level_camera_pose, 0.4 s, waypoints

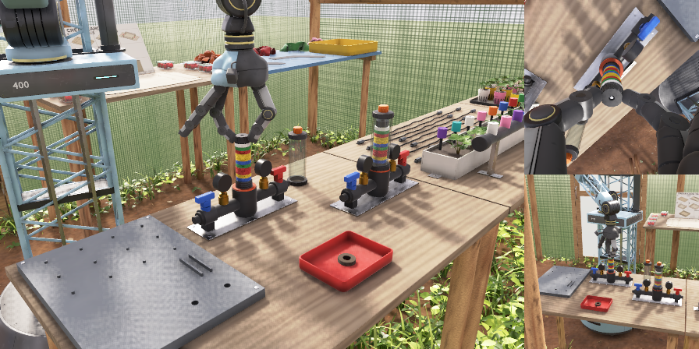R -48 281 937, -1 100 0, -98 -1 18, 23, tips 0 -24 175, 30 120 162, 0 22 177, -30 121 160. Camera 459, -1 37 93, 100 2 0
R488570484499600500402499518023t500500500i500500500m500500500r500500500

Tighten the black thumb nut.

R488570484499600500408499538007t500513496i500488509m500479492r500488510
